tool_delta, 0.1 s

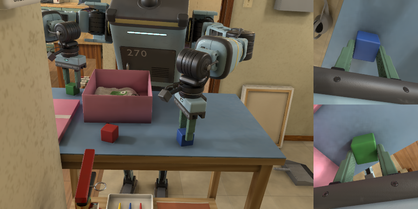R -317 394 977, 0 100 1, -93 0 36, 39. L 107 396 652, 0 100 1, -30 -1 95, 39. Base. Camera 434, 2 43 90, 100 -5 0

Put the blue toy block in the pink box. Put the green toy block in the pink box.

R500500494500500499490 L501501483500500499489 B500500500
